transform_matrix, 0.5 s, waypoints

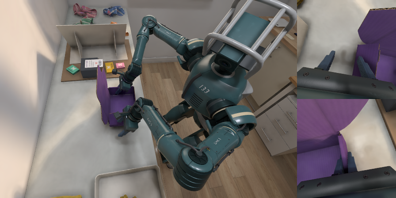R 487 -198 36, 50 -1 -87, -2 -100 0, 9. L 485 88 111, 49 -1 -87, -1 -100 0, 66. Base. Camera 475 416 815, -18 -56 -81, -98 17 10
right matrix: 0.866 -0.022 0.500 0.487 -0.017 -1.000 -0.013 -0.198 0.500 0.003 -0.866 0.036; gripper: 0.009
left matrix: 0.870 -0.014 0.493 0.485 -0.011 -1.000 -0.009 0.088 0.493 0.002 -0.870 0.111; gripper: 0.066
base: 0.000 0.000 0.000

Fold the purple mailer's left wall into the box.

right matrix: 0.864 -0.018 0.503 0.487 -0.015 -1.000 -0.010 -0.198 0.503 0.001 -0.864 0.036; gripper: 0.007
left matrix: 0.870 -0.013 0.493 0.483 -0.010 -1.000 -0.008 0.016 0.493 0.002 -0.870 0.111
